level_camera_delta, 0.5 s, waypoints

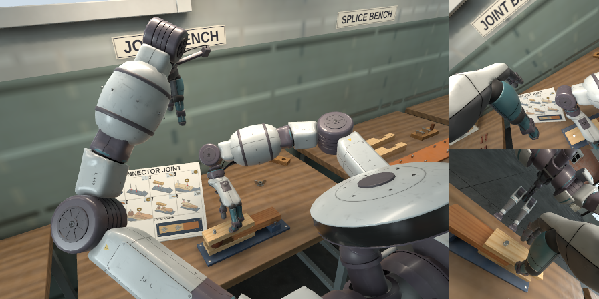R -31 720 773, -10 99 -10, 48 -4 -88, 58, tips 21 18 153, 34 96 155, 9 96 154. L -175 296 803, 0 100 0, 45 0 -89, 119, tips 21 14 152, 30 -130 154, 6 -130 154. Base. Camera 1702, -3 48 88, 100 7 0

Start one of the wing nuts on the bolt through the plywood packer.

R598478529504490498492t501503500i500497500m500496500 L500500499 B500500500
